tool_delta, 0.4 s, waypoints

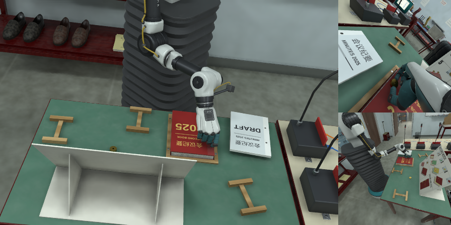R 246 966 955, 1 100 1, 27 0 -96, 10, tips 18 29 106, 18 64 108, 6 44 67, -10 40 60, -21 40 54. Base. Camera 991, 7 66 75, 99 -11 0

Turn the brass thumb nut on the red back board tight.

R500498501500500596490t500505498i501494497m500500497r500501498l500501498 B500500500
